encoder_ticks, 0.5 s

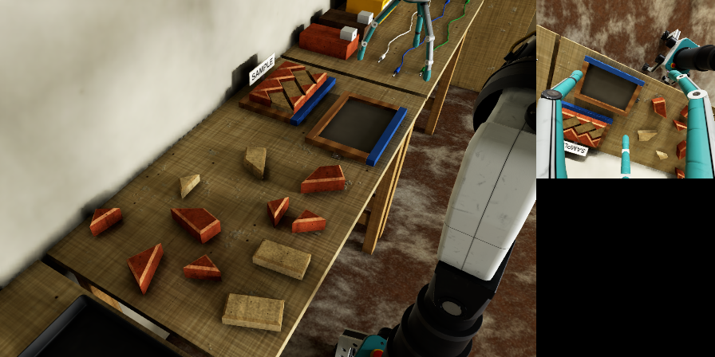R joints 25 109 -11 116 -69 93 111, 336 -411 276, -1 0 -100, 0 100 0, 175, tips 0 -96 200, 83 48 200, -83 48 200. Torso joints 329. Base. Camera 31 550 774, 43 -59 -69, -81 -59 0
2336,3286,1927,3372,1264,3112,3316,175,0,-96,200,83,48,200,-83,48,200,329,0,0,2048

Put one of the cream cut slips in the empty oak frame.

2402,3329,1864,3393,1286,3076,3299,175,0,-96,200,83,48,200,-83,48,200,281,0,0,2048
